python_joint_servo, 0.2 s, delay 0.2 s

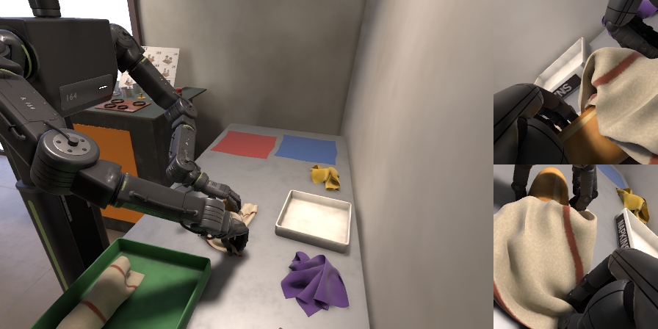R joints 60 22 -95 48 120 -36 -69, 579 -98 815, 1 2 -100, 34 94 2, 0, tips 12 29 105, 18 42 105, 5 42 106, -11 38 102, -23 40 92. L joints 38 16 -81 83 -15 -72 92, 525 22 827, 29 4 -96, -95 -13 -29, 55, tips 12 -5 104, 18 -72 105, 3 -73 105, -11 -73 102, -23 -75 92. Torso joints 830. Base. Camera 755 -643 1383, -22 85 -48, 97 26 3
right.servo_j([1.053, 0.385, -1.660, 0.845, 2.100, -0.629, -1.201])
right.gripper.move(0.000)
right.move_thumb(0.012, 0.029, 0.105)
right.move_index(0.018, 0.042, 0.105)
right.move_middle(0.005, 0.042, 0.106)
right.move_ring(-0.011, 0.038, 0.102)
right.move_little(-0.023, 0.040, 0.092)
left.servo_j([0.659, 0.285, -1.422, 1.453, -0.267, -1.249, 1.614])
left.gripper.move(0.055)
left.move_thumb(0.012, -0.005, 0.104)
left.move_index(0.018, -0.072, 0.105)
left.move_middle(0.003, -0.073, 0.105)
left.move_ring(-0.011, -0.073, 0.102)
left.move_little(-0.023, -0.075, 0.092)
torso.move(0.830)
base.move(0.000, 0.000, 0.000)

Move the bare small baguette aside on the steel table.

right.servo_j([1.049, 0.381, -1.659, 0.837, 2.102, -0.631, -1.206])
right.move_thumb(0.017, 0.065, 0.085)
right.move_index(0.016, 0.024, 0.095)
right.move_middle(0.004, 0.032, 0.100)
right.move_ring(-0.011, 0.039, 0.102)
right.move_little(-0.023, 0.041, 0.092)
left.servo_j([0.659, 0.284, -1.422, 1.452, -0.266, -1.249, 1.613])
left.gripper.move(0.037)
left.move_thumb(0.014, -0.031, 0.101)
left.move_index(0.018, -0.059, 0.104)
left.move_middle(0.003, -0.066, 0.104)
left.move_ring(-0.011, -0.070, 0.102)
left.move_little(-0.023, -0.074, 0.092)
